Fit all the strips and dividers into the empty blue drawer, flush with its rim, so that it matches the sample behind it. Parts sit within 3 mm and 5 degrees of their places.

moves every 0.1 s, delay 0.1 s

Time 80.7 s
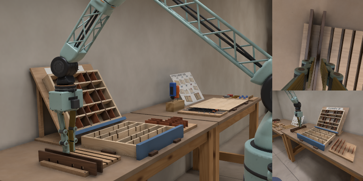C507 R426596578500600500556500583018e502425549

R500514500
R500507500
R501501500
R500500500500500500482
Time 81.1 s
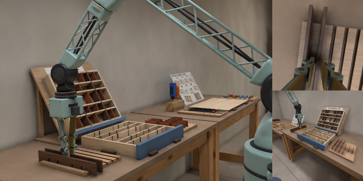C507 R426602578500600500556500583018e499429550

hold
R500500500
hold
hold
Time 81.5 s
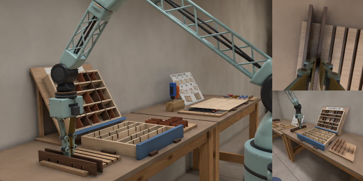C507 R426602578500600500556500583008e499429550

hold
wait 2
R500497500
R500491500
R500479500
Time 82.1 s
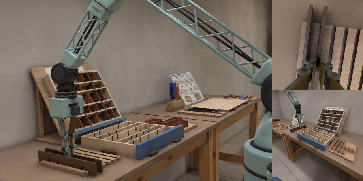C507 R426601578500600500556500583008e499428550

R500468500
R501462500
R502464502
R507475509
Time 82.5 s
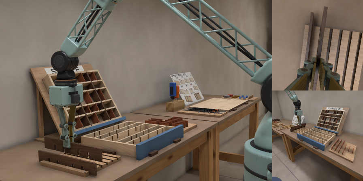C507 R427587578500600500556500583008e505421548

R512487518
R520496529
R527499537
R531500542
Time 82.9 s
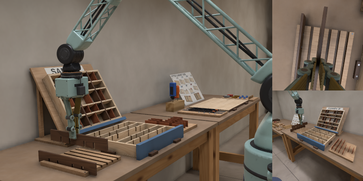C507 R433582587500600500556500583008e511417551

R533500544
R533499545
R533500544
R533500543
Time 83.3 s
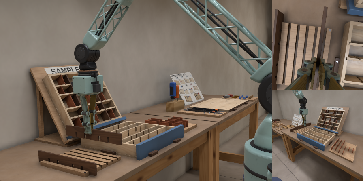C507 R447582607499600499556501583008e519415563

R533500544
R532500545
R532500545
R533500544
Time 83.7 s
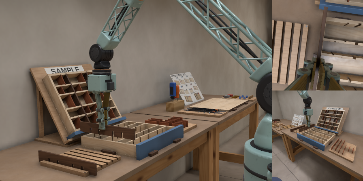C507 R460582626500600499556501583008e526415574

R533500544
R533500544
R532500544
R532500544
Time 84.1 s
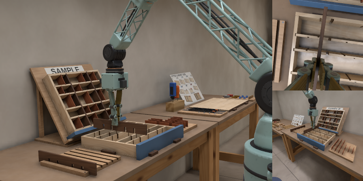C507 R474582645500600499556501583008e534416585

R532500544
R533500544
R532499544
R531500541
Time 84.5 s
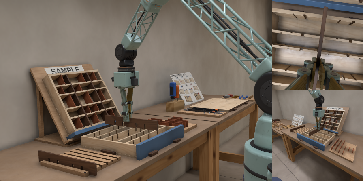C507 R488582664500600499556501583008e542418596

R528501538
R523504532
R518506525
R511510515
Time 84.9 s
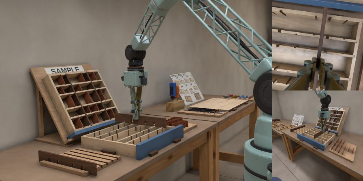C507 R499583680500600498556501583008e549422605

R505512508
R501509502
R500504500
hold
